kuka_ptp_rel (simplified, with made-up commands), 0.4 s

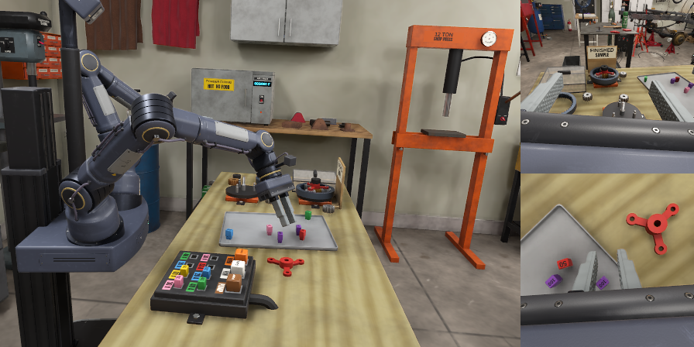R joints 21 41 41 84 100 -70 86, 609 -290 82, 37 -37 -85, -70 -71 0, 25. L joints 44 -29 -1 140 90 60 49, 361 272 265, 94 -34 -7, -35 -94 -6, 110. Torso joints 410. Base. Camera 411 -1292 472, 11 96 -25, 99 -10 5

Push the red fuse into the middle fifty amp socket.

R: PTP_REL {A1 -4.27, A2 7.84, A3 -0.02, A4 -8.64, A5 -1.53, A6 2.40, A7 -9.75}
L: PTP_REL {A1 0.02, A2 -0.11, A3 -0.09, A4 0.04, A5 -0.09, A6 0.09, A7 0.05}
